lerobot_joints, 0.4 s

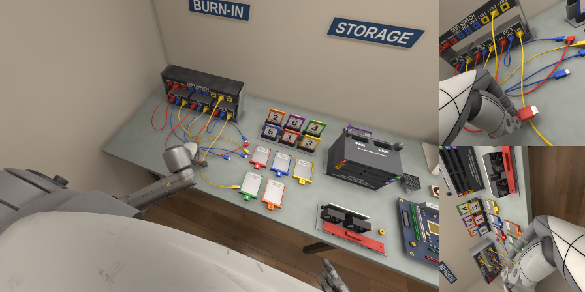R joints -62 18 4 143 95 -39 74, 229 -224 199, 62 71 32, 49 -4 -87, 9, tips 16 33 135, 16 68 135, 7 47 80, -11 44 71. L joints -6 34 -35 119 -8 -72 66, 462 275 39, 3 -7 -100, -95 -32 0, 0, tips 17 -40 134, 18 -57 136, 7 -48 68, -11 -47 60. Torso joints 902. Base. Head 22 55. Camera 117 27 746, 53 22 -82, 38 -93 0
{"right_j1.pos": -61.9, "right_j2.pos": 17.5, "right_j3.pos": 3.7, "right_j4.pos": 143.0, "right_j5.pos": 95.3, "right_j6.pos": -39.1, "right_j7.pos": 74.3, "right_grip.pos": 8, "right_thumb_x.pos": 15.6, "right_thumb_y.pos": 32.6, "right_thumb_z.pos": 134.5, "right_index_x.pos": 16.4, "right_index_y.pos": 68.2, "right_index_z.pos": 135.3, "right_middle_x.pos": 7.2, "right_middle_y.pos": 46.7, "right_middle_z.pos": 80.1, "right_ring_x.pos": -10.7, "right_ring_y.pos": 43.8, "right_ring_z.pos": 70.9, "left_j1.pos": -5.6, "left_j2.pos": 33.9, "left_j3.pos": -34.8, "left_j4.pos": 119.2, "left_j5.pos": -7.5, "left_j6.pos": -72.2, "left_j7.pos": 65.6, "left_grip.pos": 0, "left_thumb_x.pos": 16.7, "left_thumb_y.pos": -39.5, "left_thumb_z.pos": 134.4, "left_index_x.pos": 17.7, "left_index_y.pos": -57.3, "left_index_z.pos": 135.6, "left_middle_x.pos": 7.0, "left_middle_y.pos": -48.3, "left_middle_z.pos": 68.0, "left_ring_x.pos": -11.1, "left_ring_y.pos": -46.8, "left_ring_z.pos": 60.4, "t1.pos": 901.9, "forward.pos": 0.0, "left.pos": 0.0, "turn_left.pos": 0.0, "pan.pos": 22.0, "tilt.pos": 54.9}

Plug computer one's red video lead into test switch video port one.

{"right_j1.pos": -61.9, "right_j2.pos": 17.5, "right_j3.pos": 3.6, "right_j4.pos": 143.1, "right_j5.pos": 95.3, "right_j6.pos": -39.1, "right_j7.pos": 74.3, "right_grip.pos": 8, "right_thumb_x.pos": 15.4, "right_thumb_y.pos": 32.4, "right_thumb_z.pos": 133.9, "right_index_x.pos": 16.4, "right_index_y.pos": 68.0, "right_index_z.pos": 135.3, "right_middle_x.pos": 7.1, "right_middle_y.pos": 46.8, "right_middle_z.pos": 80.2, "right_ring_x.pos": -10.7, "right_ring_y.pos": 43.9, "right_ring_z.pos": 70.6, "left_j1.pos": -5.9, "left_j2.pos": 34.6, "left_j3.pos": -33.9, "left_j4.pos": 120.2, "left_j5.pos": -6.6, "left_j6.pos": -72.9, "left_j7.pos": 65.5, "left_grip.pos": 0, "left_thumb_x.pos": 19.1, "left_thumb_y.pos": -63.1, "left_thumb_z.pos": 125.0, "left_index_x.pos": 21.6, "left_index_y.pos": -34.8, "left_index_z.pos": 125.7, "left_middle_x.pos": 7.0, "left_middle_y.pos": -48.3, "left_middle_z.pos": 68.2, "left_ring_x.pos": -11.0, "left_ring_y.pos": -46.9, "left_ring_z.pos": 60.4, "t1.pos": 901.9, "forward.pos": -0.1, "left.pos": 0.0, "turn_left.pos": 0.0, "pan.pos": 22.0, "tilt.pos": 54.9}
